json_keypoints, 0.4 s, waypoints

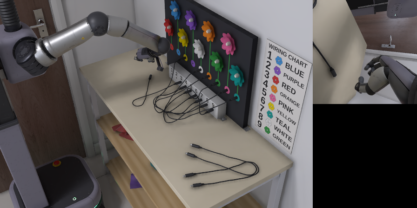R 553 -134 105, 39 49 -78, -75 66 4, 13, tips 14 21 90, 14 57 91, 6 37 62, -8 34 55. Base. Camera -101 -1474 1013, 36 70 -62, 87 -50 -6
{"arm": {"points": [506.5, -192.5, 198.8, 565.9, -145.0, 104.5, 541.0, -123.1, 105.8], "thumb": [14.2, 21.2, 90.5], "index": [14.2, 57.3, 91.5], "middle": [5.6, 36.6, 62.4], "ring": [-8.5, 33.9, 55.4]}, "base": [0.0, 0.0, 0.000]}

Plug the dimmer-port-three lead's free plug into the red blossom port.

{"arm": {"points": [527.8, -189.9, 140.2, 585.3, -139.4, 46.3, 559.8, -118.3, 48.0], "thumb": [14.3, 21.2, 90.5], "index": [14.5, 58.2, 91.4], "middle": [5.7, 36.5, 61.9], "ring": [-8.3, 33.9, 55.4]}, "base": [0.0, -0.1, 0.000]}
